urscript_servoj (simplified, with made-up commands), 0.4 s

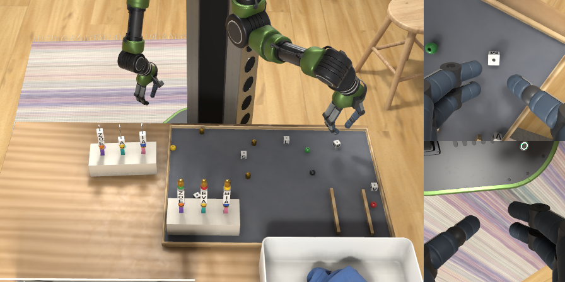R joints -20 -12 37 14 -64 10, 73 -198 506, 0 -1 -100, 100 0 0, 27, tips 0 -23 145, 12 22 147, -12 22 147. L joints 74 -3 113 -38 -96 -114, 121 599 911, 0 0 -100, -85 52 0, 24, tips 0 21 145, 12 -20 146, -12 -20 147. Torso joints 684. Base. Camera 1283 1043 2102, -54 -42 -73, -63 78 2
right: servoj([-0.3551, -0.2124, 0.6454, 0.2447, -1.1107, 0.1667])
right: rq_move(200)
right: set_thumb([0.000, -0.023, 0.145])
right: set_index([0.012, 0.022, 0.147])
right: set_middle([-0.012, 0.022, 0.147])
left: servoj([1.2861, -0.0444, 1.9646, -0.6709, -1.6787, -1.9919])
left: rq_move(206)
left: set_thumb([0.000, 0.021, 0.145])
left: set_index([0.012, -0.020, 0.146])
left: set_middle([-0.012, -0.020, 0.147])
set_torso([0.684])
set_base([0.000, 0.000, 0.0000])

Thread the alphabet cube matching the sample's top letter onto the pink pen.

right: servoj([-0.3553, -0.2120, 0.6445, 0.2446, -1.1102, 0.1668])
right: set_thumb([0.000, -0.023, 0.146])
right: set_index([0.012, 0.021, 0.147])
right: set_middle([-0.012, 0.021, 0.147])
left: servoj([1.2840, -0.0496, 1.9137, -0.6809, -1.6511, -1.9246])
left: rq_move(207)
left: set_middle([-0.012, -0.020, 0.146])
set_base([0.000, 0.000, -0.0002])
